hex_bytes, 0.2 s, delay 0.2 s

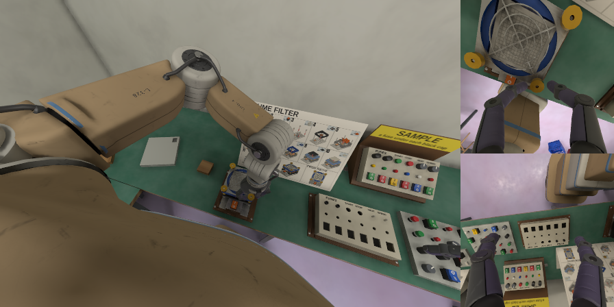R 440 333 -18, 0 100 0, -88 0 47, 126, tips 0 -74 146, 0 74 147. L 75 546 191, 0 100 0, 99 0 14, 32, tips 0 25 146, 0 -24 147. Base. Head 28 55. Camera 645, 0 82 57, 100 0 0

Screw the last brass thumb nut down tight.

8008008008008008000008008008008008008008058018037FF805250BE5800800800800800800800800800800800
